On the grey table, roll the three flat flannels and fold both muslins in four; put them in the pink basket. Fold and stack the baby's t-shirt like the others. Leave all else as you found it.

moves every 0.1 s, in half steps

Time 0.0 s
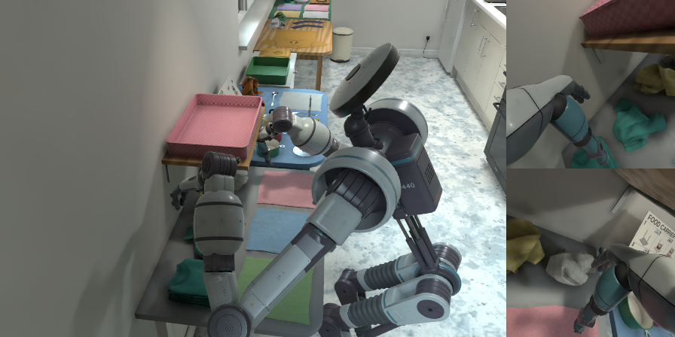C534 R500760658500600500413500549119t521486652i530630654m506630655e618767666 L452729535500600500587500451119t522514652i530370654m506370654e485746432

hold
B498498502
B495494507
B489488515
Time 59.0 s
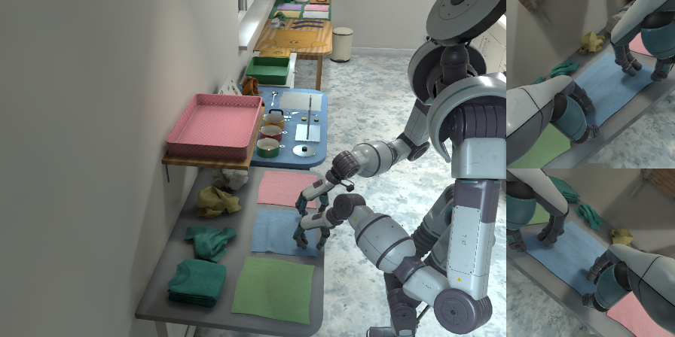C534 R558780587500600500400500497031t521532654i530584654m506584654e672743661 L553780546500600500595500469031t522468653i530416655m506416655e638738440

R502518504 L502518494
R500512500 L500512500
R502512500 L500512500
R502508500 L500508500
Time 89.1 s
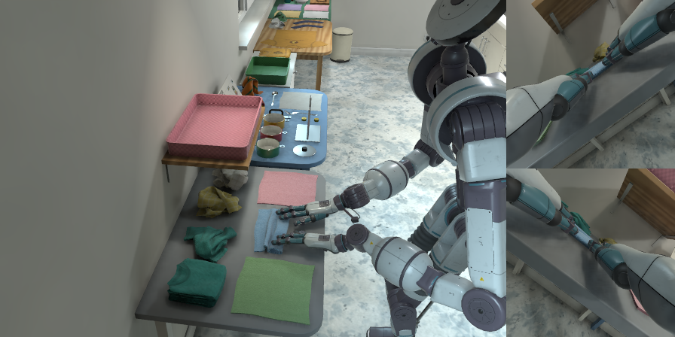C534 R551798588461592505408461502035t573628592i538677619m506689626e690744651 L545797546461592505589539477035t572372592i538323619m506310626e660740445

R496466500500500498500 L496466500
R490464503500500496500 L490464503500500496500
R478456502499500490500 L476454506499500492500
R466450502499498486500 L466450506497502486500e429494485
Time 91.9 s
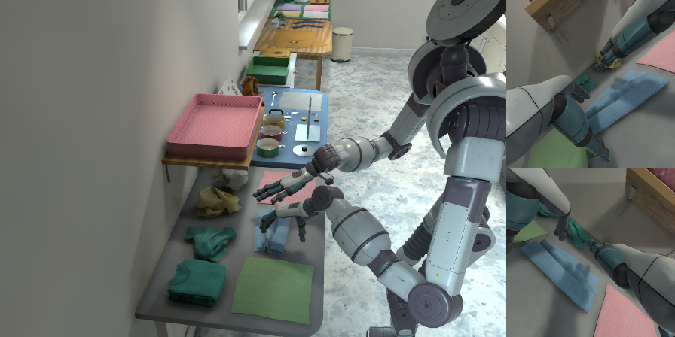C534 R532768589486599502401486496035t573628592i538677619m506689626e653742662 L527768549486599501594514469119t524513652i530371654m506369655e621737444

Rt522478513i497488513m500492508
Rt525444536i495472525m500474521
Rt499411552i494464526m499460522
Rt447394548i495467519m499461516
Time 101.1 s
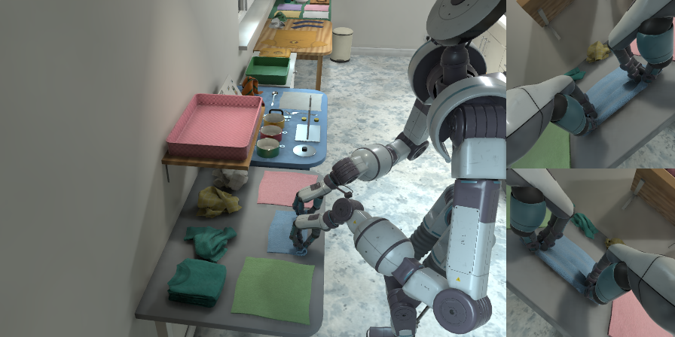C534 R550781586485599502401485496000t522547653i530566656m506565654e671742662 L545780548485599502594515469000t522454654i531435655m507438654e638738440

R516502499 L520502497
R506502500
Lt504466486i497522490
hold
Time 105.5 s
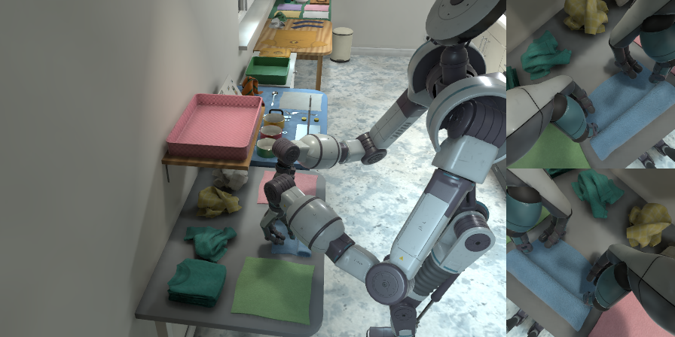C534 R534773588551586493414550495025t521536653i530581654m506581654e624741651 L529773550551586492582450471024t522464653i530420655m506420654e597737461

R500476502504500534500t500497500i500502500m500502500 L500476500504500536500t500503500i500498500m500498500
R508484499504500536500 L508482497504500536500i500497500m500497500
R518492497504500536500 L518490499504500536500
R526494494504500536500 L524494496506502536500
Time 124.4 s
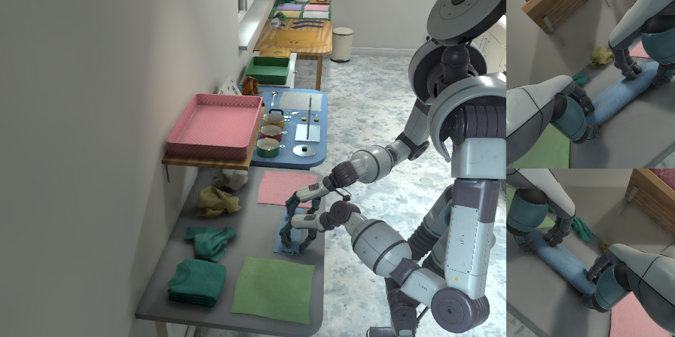C534 R545781587476597504403476496030t521532653i530583655m506583655e671742662 L538780549476597503592524469030t521467653i530416654m506417655e636738441

Ri500495500m500495500 Lt501495500i500504500m500505500
R498502500t500504500i500495500m500495500 Li500505500m500505500
Rt500503500i500494500m500495500 Lt500497500m500505500
Rt500504500i500494500m500495500 Lt500496500i500505500m500506500
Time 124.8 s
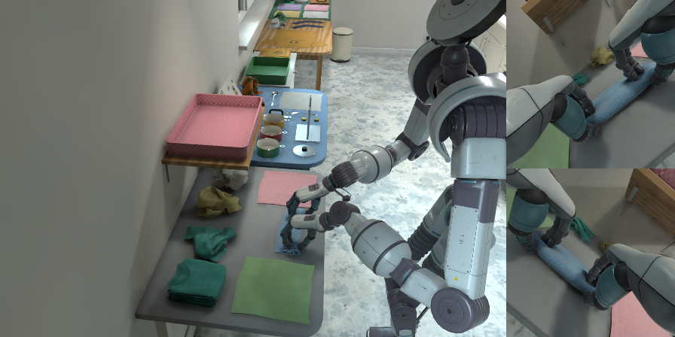C534 R545781587476597504403476496020t521537653i530578655m506578655e671742662 L538781549476597503592524469021t521463653i530421655m506422655e637738441

Rt500504500i500494500m500495500 Lt500496500i500505500m500506500
Rt500504500i500493500m500494500 Lt500496500i500505500m500506499
Rt500504500i500493499m500494499 Lt500496500i500506500m500507499
Rt500505500i500492499m500494499 Lt500495500i500506500m500507499
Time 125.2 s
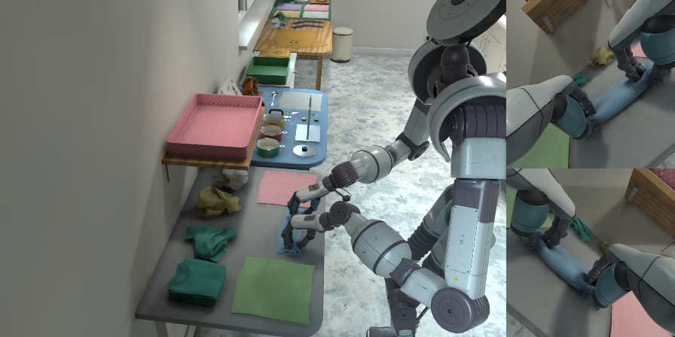C534 R545781587476597504403476496010t522541653i530572655m506572655e671742662 L537781550476597503592524469013t522460654i530426655m506428655e637738441

Rt500505500i500492499m500494500 Lt500495500i500507499m500506499
Rt500506500i500492499m500495500 Lt500499500i500509499m500501499
Rt500507499i500498499m500494499 Lt499496499i500504499m500503499
Rt500503499m500492499 Lt500484495i499511496m500507497
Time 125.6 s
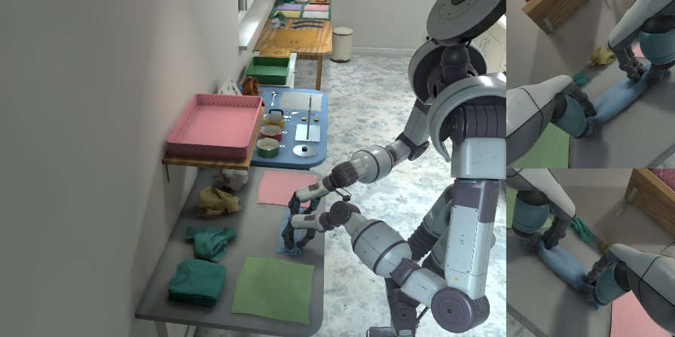C534 R545781587476597504403476496006t522543654i530570656m506568656e671742662 L537781550475597504592524469010t523460654i530429656m505429655e637738441

Rt500505499i499496499m500497499 Lt501473490i499518492m501511495
Rt501516495i499487496m501495496 Lt502468487i499522490m501512494
Rt502527490i499480492m501491494
Rt504535485i499475489m501488493 Lt502471488
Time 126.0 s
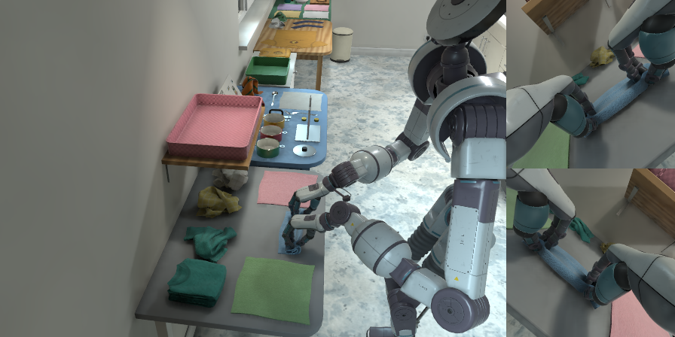C534 R545781587476597504403476496002t522545654i530568655m506567655e671742662 L537781550475597504592524469002t523454653i530431655m506432654e637738441

Rm501488494
Lt502471488
hold
Lm501511496
R498504504500500500500
hold
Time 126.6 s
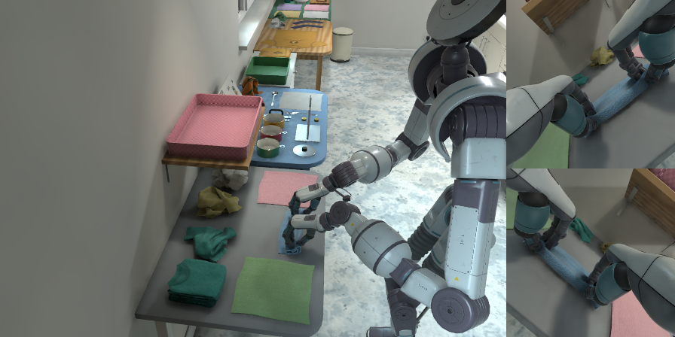C534 R545781587476597503403476496001t521545653i526568655m506566654e671742662 L538781550475597504592524469001t523454653i530431655m506433654e637738441

Lt502470488i499522491
hold
hold
Lm501511495
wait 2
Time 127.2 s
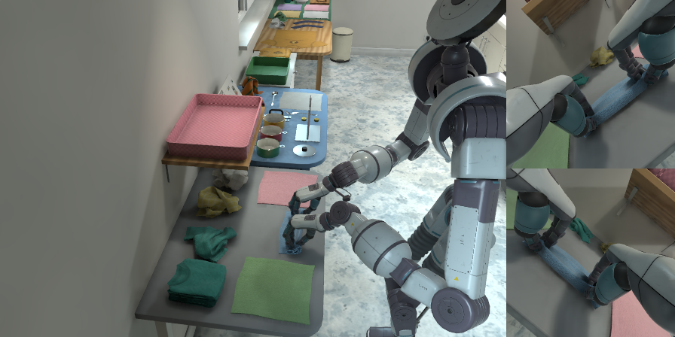C534 R545781587475597503403476496001t521545653i526568655m506566654e671742662 L538781550475597504592524469001t522454653i525431655m507434655e637738441

Lt503469487i504522491
R498502504500500498500 L498502496498498498500
R494494504499500486500 L494496498497498486500i500523490
R490486505498500474500 L490488501496498474500i494521491
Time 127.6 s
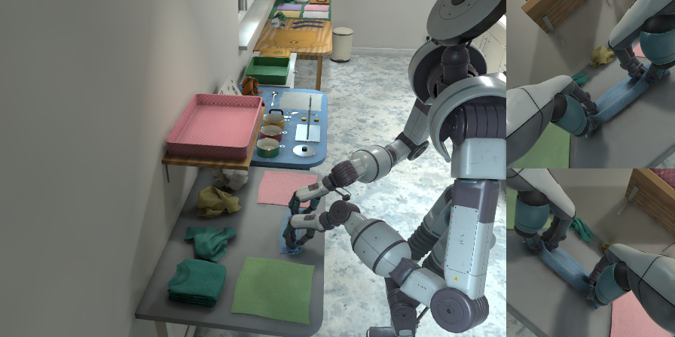C534 R545780587478598503402479496001t521545653i526568655m506566654e670742662 L538780549478598503593521470000t525454653i536434654m507434654e635738441

R486482503496500466500 L486482499496500466500i492519492
R486480503496500464500 L486480499496500464500t501469487i493519491m500510495e423494511
R480478505496500464500 L480478499493500462500t502469487i496521490m500510495e417494520
R474478508495500462500 L472478500493500462500e416494530
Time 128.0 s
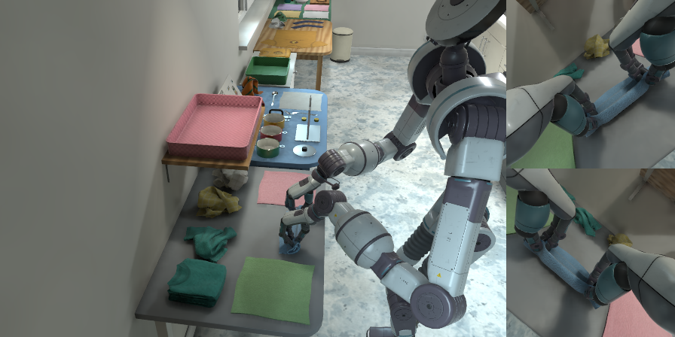C534 R543777587501600500400501496001t521545654i526567655m506565654e656743662 L536777550502600500595498469000t525454653i536435655m507435654e621738444

R466476506496500464500 L466476504496500464500i493519491e418494536
R466480506496500464500 L466480504496500464500i490516492
R468488506496500468500 L468488502496500468500t502469487i493519492
R468492508496500472500 L466492500496500472500i498522491
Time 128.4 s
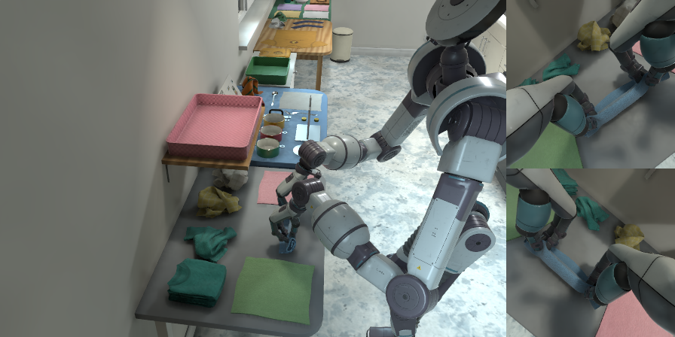C534 R538773588524597496403524496001t521544654i526567655m506565654e639742658 L530773551524597497592476470000t522453653i530433655m506436653e606737452

R470498508498500474500 L470500500496500474500
R470500506498500476500 L470500502496500476500t502468486i497522490m500510495
R468500506496500476500 L468500502496500476500i492518491
R470502506496500476500 L468500502496500478500t501467486i492519491
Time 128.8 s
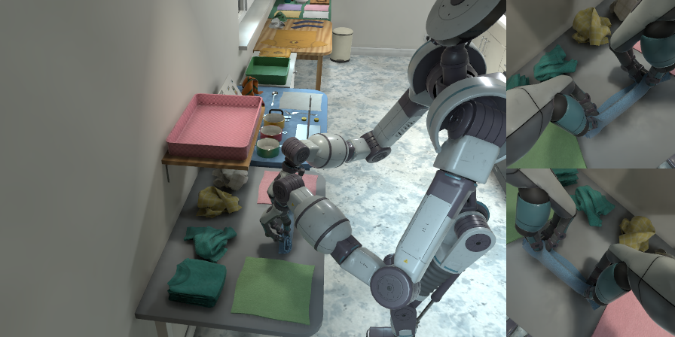C534 R532773588540591494409540495001t521544654i526567655m506564653e627741654 L525773551541591495587460471000t524454653i536436655m505438653e597736459

R470506508496500478500 L470506502496500478500
R472514506499500480500 L472514502496500478500i491518492m502508496
R474518506499500480500 L472516502497500480500
R474518506499500480500m500491496 L474516502497500482500
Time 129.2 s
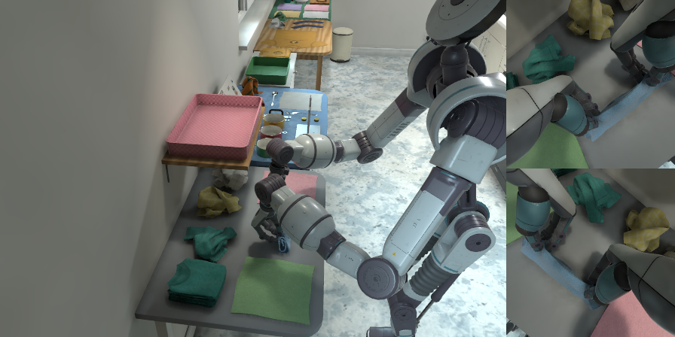C534 R527775589553584493416553494001t521544654i526566655m506564653e618739650 L520775552554584493580447472000t525454653i539437654m506438653e589735466

R474518506497500480500 L474516502497500480500i490517492
R476516504497500482500 L476516502497502482500
R484510503499500488500 L484510501497502488500i492518491
Li495521490m500509496
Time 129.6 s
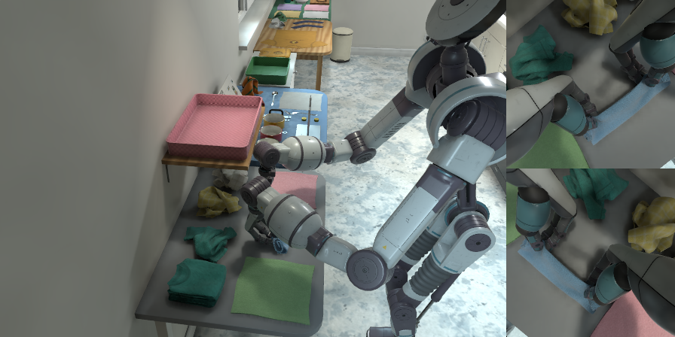C534 R523778590563577491423563493001t521544654i526566655m506564653e610737646 L516778553563577491573437472000t523453653i535436655m506438653e583733472

L500498496500500500500i493520491
hold
Li496521490
Lt502467486
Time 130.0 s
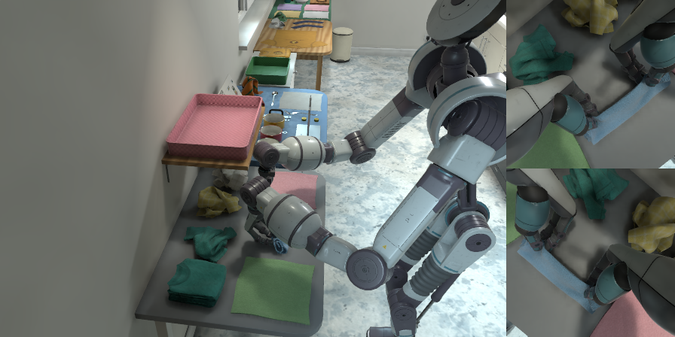C534 R523778590563577491423563493001t521544654i526566655m506564653e610737646 L516777552563577491573437472000t522453653i533435655m505438654e583733472

Rt504533486m501492496 L498502498t503468487i495520491m501508496
Rt503522492i503488495m501499499 Lt503480492i501511495m501501498
Rt501504497i503504499m500510500 Lt501499498i499493500m501490500
Rt500493499i503514501m500515501 Lt498510500i496486500m501487500
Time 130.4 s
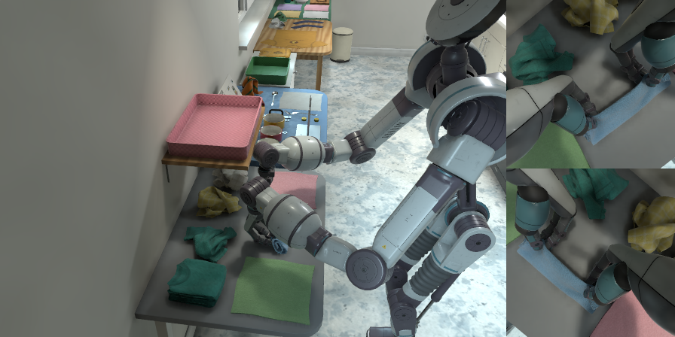C534 R523778590563577491423563493003t522545653i529569655m506568653e610737646 L516778552563577491573437472000t522452653i532432655m506434654e583733472

Rt499491500i501512500m500513501 Lt499512500i498488499m500485500
Rt499490501i501509500 Lt499511501i498491499m500490501
Rt500497500i500502499m500502500 Lt500504501i499497500m500496501
Ri500499500 Lt501500500i500500501
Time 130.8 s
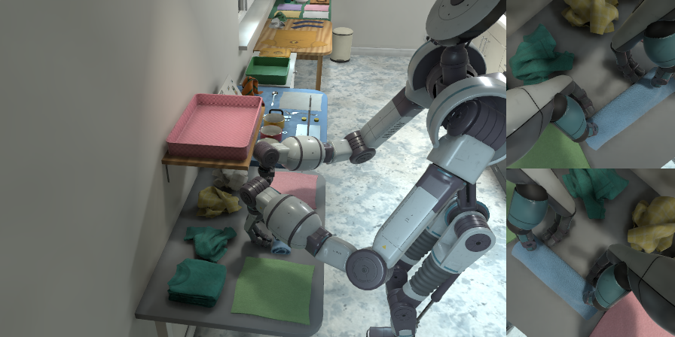C534 R523778590563577492423563493024t521536653i530581655m506580654e610737646 L516778552563577491573437472025t521465653i529419654m506419655e583733472

Rt500501500m500499500 Lt500499500i501502500m500501500
hold
hold
hold
R492492501501500508500 L492492503501500508500
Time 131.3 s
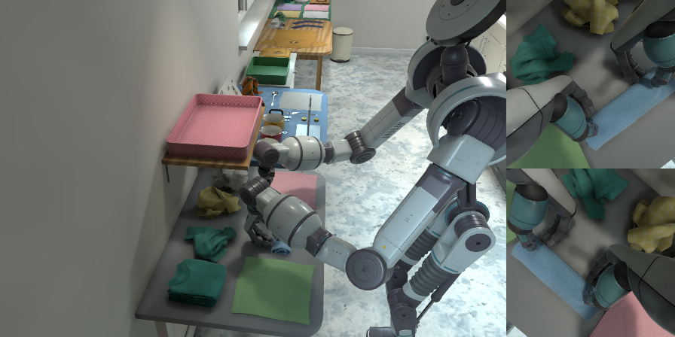C534 R523778590563577492423563493022t521536653i530579655m506579654e610737646 L516778552563577491573437472023t521464653i530421654m506420655e583733472

R484482503501500516500 L484482503503500516500
R486474503504500528500 L486472501504500528500
R494472500504500534500 L494472498504500534500
R500472500507500538500e542506533 L500470500505500538500
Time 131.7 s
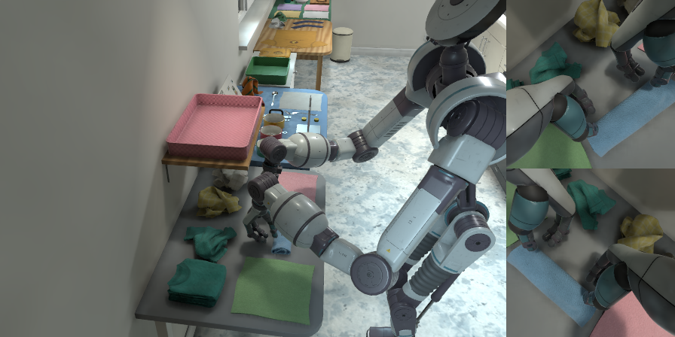C534 R520773590547588494412546495022t521537653i530579655m506579654e614737650 L512773553547588493584454471023t521464653i530421654m506420655e586733467

R500470500507500540500t500498500i500502500m500502500e545504535 L500470500505500538500t500501500i500498500m500499500
R510474497504500534500t500496500i500505500m500505500 L510474499504500534500t500504500i500495500m500496500
R520480497502500528500i500504500 L520482499504500528500
R526484496502500524500 L526484496504500526500
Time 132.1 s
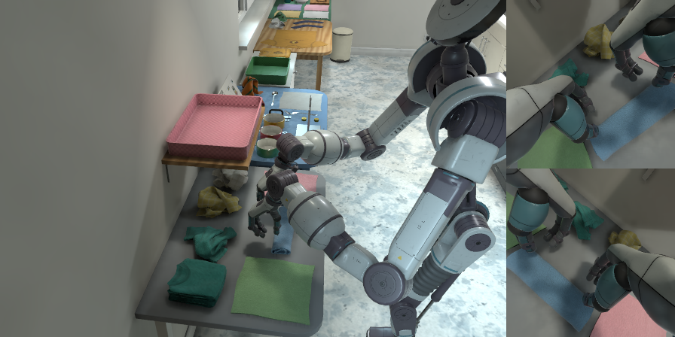C534 R521768590525597497403525496030t521533653i530583655m506584654e623739656 L514768553525597496592475470030t521467653i530417654m506417655e593734459

R528484496504500524500 L528484494504500524500
R528484496504500524500 L528484494504500524500
R528486496504500524500 L528484496504500524500
R528486496504500524500 L528486498504500524500
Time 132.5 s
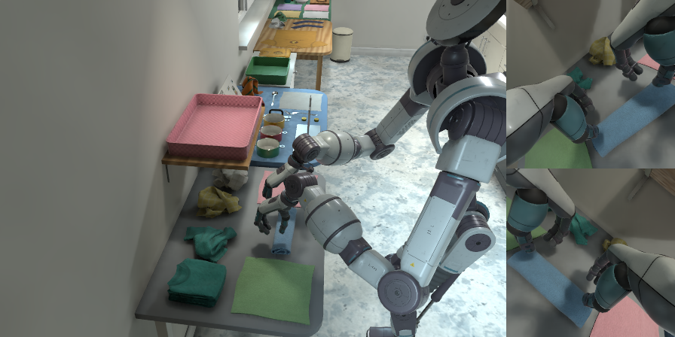C534 R526765589508600499400508497031t521533653i530584655m506584654e634740659 L519765552508600499595492470031t521468653i530416654m506416655e602735453

R526486496504500522500 L526486498502502522500
R518492499503500514500 L518492499501500514500
L506498498500500506500
R498502500
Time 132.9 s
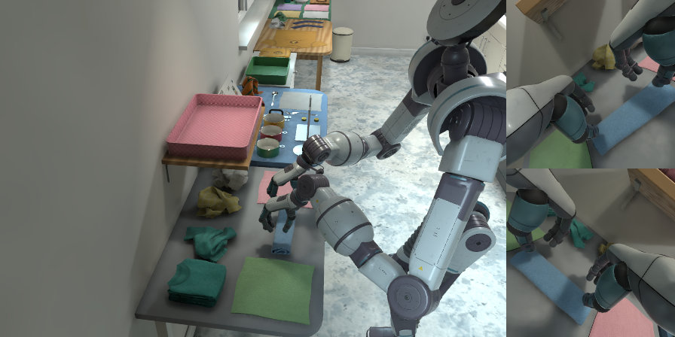C534 R529763589500600500400500497031t521533653i530584655m506584654e640741661 L521763552499600500595501469031t521468653i530416654m506416655e608736449

hold
hold
hold
L502498502
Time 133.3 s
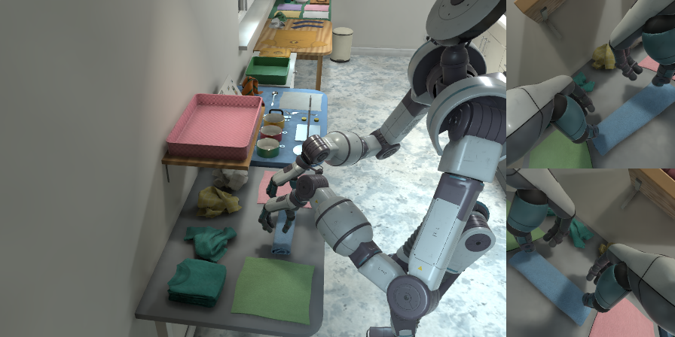C534 R528763589500600501400500497031t521533653i530584655m506584654e640741661 L521763552499600500595500469031t521468653i530416654m506416655e608736449

hold
R500500500
hold
L502500498
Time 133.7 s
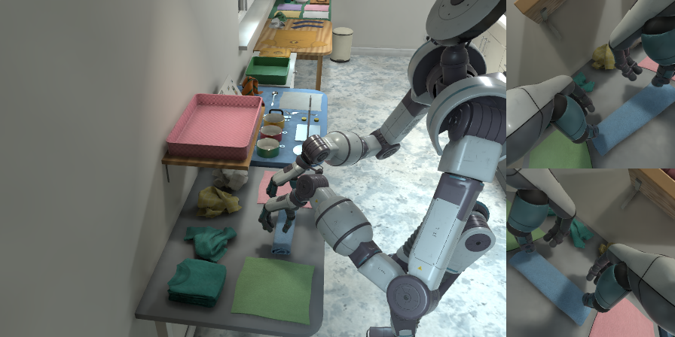C534 R528763589500600500400500497031t521533653i530584655m506584654e640741661 L521763552499600500595500469031t521468653i530416654m506416655e608736449

hold
R509502515t500503500i500497500m500497500 L511502515t500497500i500503500m500503500
R525506542t500504499i500497499m500499499 L527506542t501495499i500501500m500501499
R539510565t501512498i500492498m500497499 L541510565t501488498i499505499m500504499e503524544
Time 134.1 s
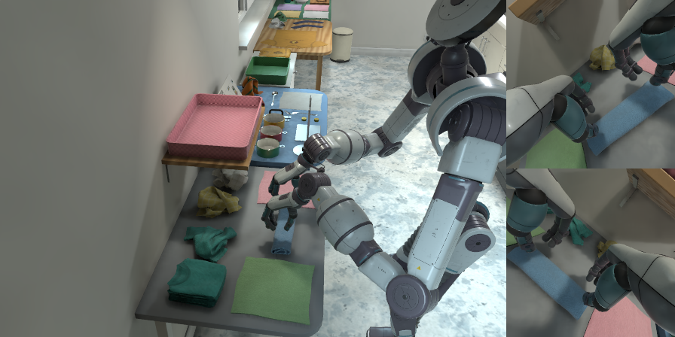C534 R531764594500600501400500497025t521536653i530580654m506582654e643740664 L525764556500600500595500469025t521464653i530418654m506418654e608738452

R545508575t500501500i500499500m500498500 L545508573t500499500i500502500m500502500
R545508573t500504499i500497499 L545508573t500498500i500502500m500501500
R543508571t500495501i500503501m500501501e563460566 L547510571t500505501i500500501
R543510569500500500500i500502501m500500501e563454566 L545512569
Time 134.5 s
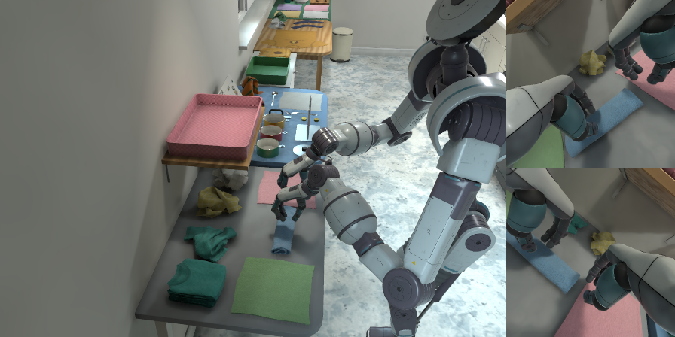C534 R541766609500600501400500497021t522538652i530579654m506581654e656734677 L534766571499600500595500469022t522463653i530420655m506420654e610743463

R543510571t500496501m500499500 L545510569
R543512573 L545510571
R543512573 L547510571
R543508571 L545510571e510518555
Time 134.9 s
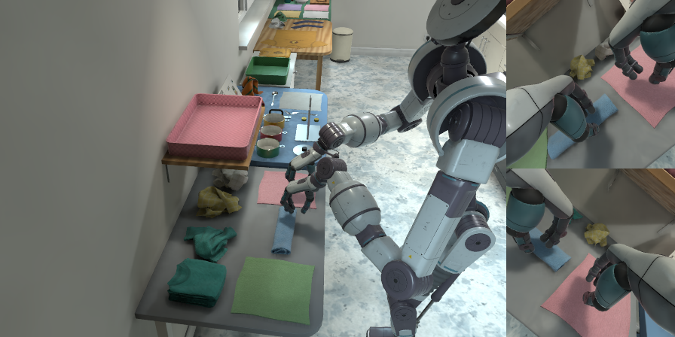C534 R549768624500600500400500496024t522536653i530580655m506580654e669723689 L543768586499600500595500469024t522464653i530420655m506420654e613747475

R543508571 L545510571e508516556
R543510571 L545510569
R543510571 L547510569
R543510571 L547510571
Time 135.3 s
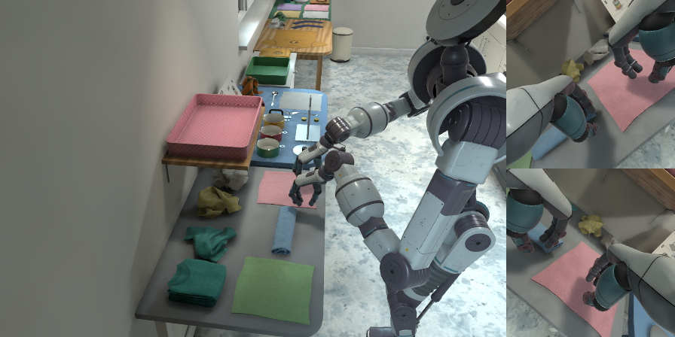C534 R558770638500600500400500496024t522536653i530580655m506580654e681710700 L553770600499600500595500469024t522464653i530420655m506420654e616751486

R543510571 L547510571e514510559
R543510571 L545510569e512508557
R543510571 L543510569e514506557
R534508556 L536508556
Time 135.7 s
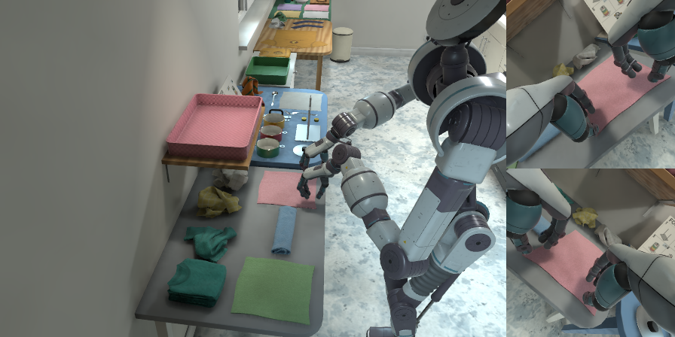C534 R567772653500600500400500497024t522536653i530580655m506580654e690693709 L562772614499600500595500469024t522464653i530420655m506420654e619753499

R518504529 L520504529
hold
hold
hold
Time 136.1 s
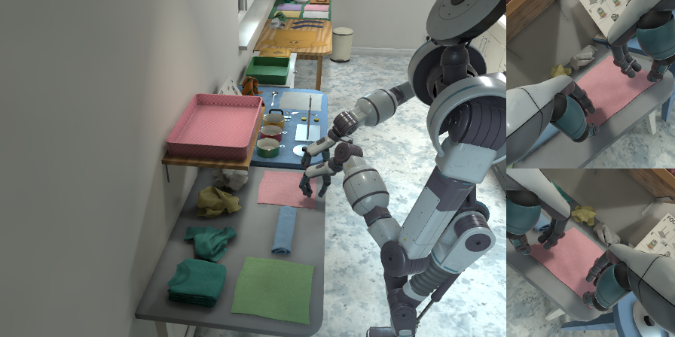C534 R568772655500600500400500497024t522536653i530580655m506580654e692689711 L563772616499600500595500469024t522464653i530420655m506420654e620753502

hold
hold
R502502504
hold
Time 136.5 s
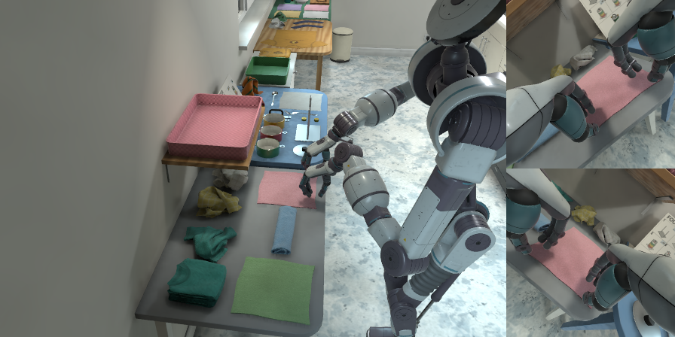C534 R568772655500600500400500497024t522536653i530580655m506580654e692689711 L563772616499600500595500469024t522464653i530420655m506420654e620753502

hold
hold
hold
R498514502 L496516502
R496530502 L492532505
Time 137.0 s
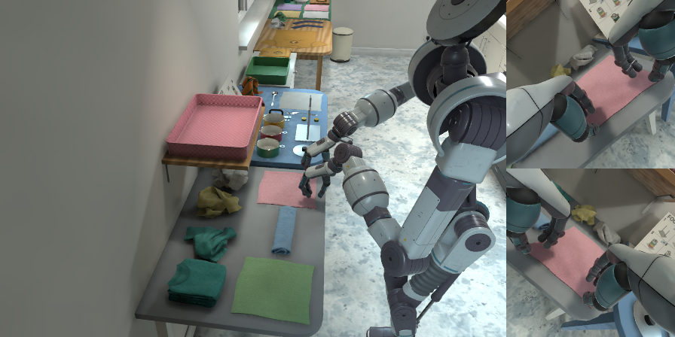C534 R568774655500600500400500497024t522536653i530580655m506580654e692689711 L563774616499600500595500469024t522464653i530420655m506420654e620753501

R496540504 L490540505
R496538504 L492536505
R498530502 L494528502
R500520502 L498520500
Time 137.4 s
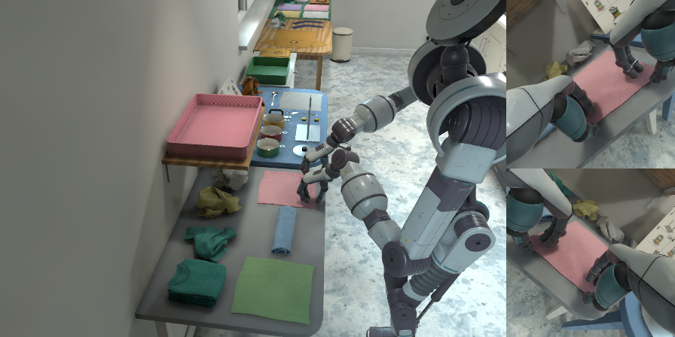C534 R568781656500600500400500497024t522536653i530580655m506580654e692694708 L561781617499600499595500469024t522464653i530420655m506420654e621753501

R500512500 L500514500
R500512500 L502514500
R500508500 Li500499500
Lm500500501
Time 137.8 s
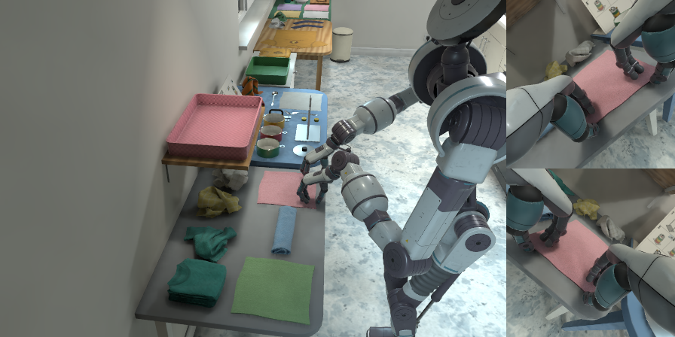C534 R568782656500600500400500497024t522536653i530580655m506580654e693696707 L561782617499600500595501469024t522464653i530421655m506420654e621753501

hold
hold
Rt500503500i500496500m500497500 Lt500496500i500503500m500503500
Rt500504500i500494500m500496500 Lt500495500i500504500m500505500
Rt500504500m500495500 Lt500495500i500505500m500505500
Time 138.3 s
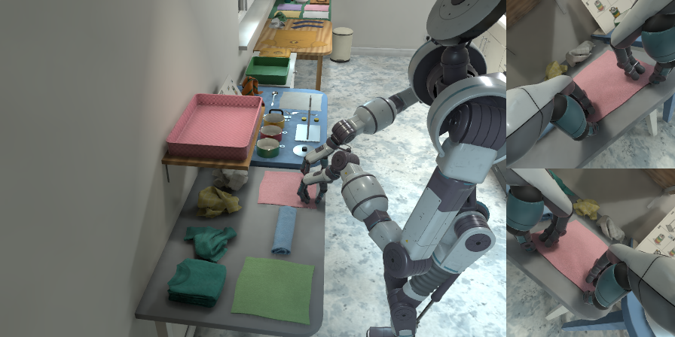C534 R568782656500600500400500497017t522539653i530576655m506577654e693695707 L561782617499600500595501469017t522461653i530423655m506423654e622753501

Rt500504500i500494499m500495500 Lt500495500i500505500m500505500
Ri500494499m500495500 Lt500496500i500505500m500505500
Rt500503500i500494500m500495500 Lt499495500i500506500m500505500
Rt499503500m500495500 L502510498t499495500i500506500m500505500
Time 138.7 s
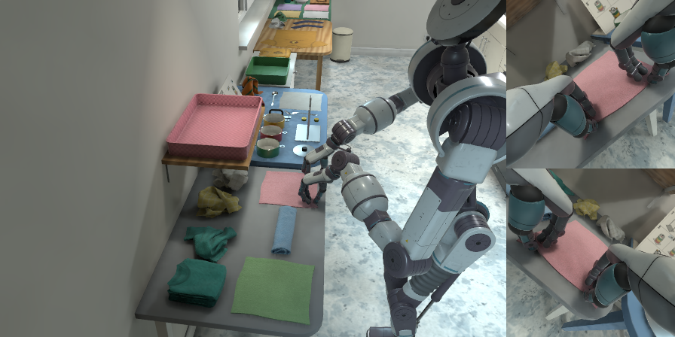C534 R568782656500600500400500497007t522542653i530570655m506571654e693696707 L561782617499600500595502469007t522456654i529428655m506429655e621753501

Rt499504500i500495500m500495500 Lt500495500i500506500m500505500
Rt500504500i500494500m500495500 L502510498t500494500i500501500m500505500
Rt500504500i500494500m500495500 Lt500493499i500500499m500506500
Rt500504500i500493499m500495500 Lt500493499m500506500
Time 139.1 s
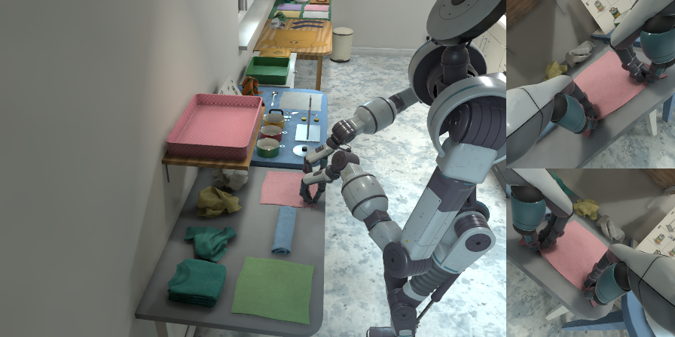C534 R568782656500600500400500497000t522546653i530565656m506565655e693695707 L561782617499600500595501469000t522450654i529430655m506435655e621753501

Rt500505500m500495500 Lt499494499i500502499m500503499
Rt500505500 Lt500488495i500509497m500504497
Rt500503499m500499499 Lt502476490i500517494m501508495
R500504502t501514495i499489496m500495497 Lt503469485i499521491m501511494
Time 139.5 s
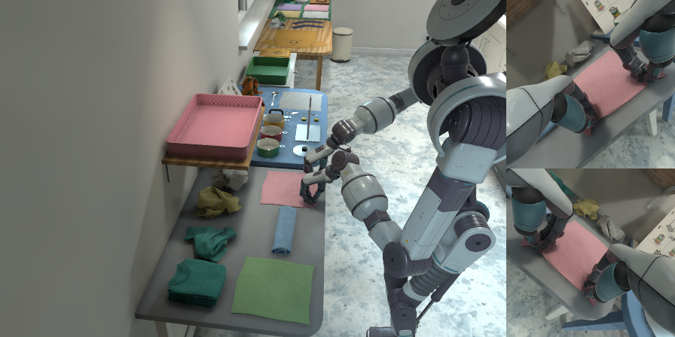C534 R568782656500600500400500497000t522547654i530563655m506563655e693695707 L561782617499600500595501469000t523446652i530434654m506435654e621753501

Rt502525490i498482492m500490495 Li499519492
Rt503534485i498476489m501488494 Lt503472487
Rt504531486
hold
hold
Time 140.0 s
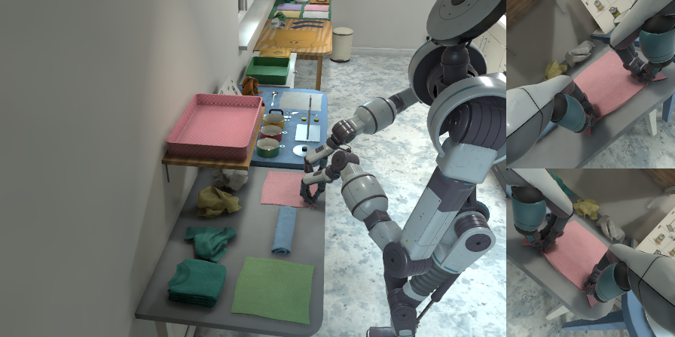C534 R568782656500600500400500497000t521553652i530562655m507557653e693696707 L561782617499600500595501469000t522445652i529433654m506436654e621753501

R496494502500500494500t504528487 L498500498497500492500e488498503
R494486504499500488500 L496492498497500486500
R490480505499500486500e462474525 L494486498497500484500
R492480503497500484500e461476523 L492482499497500484500
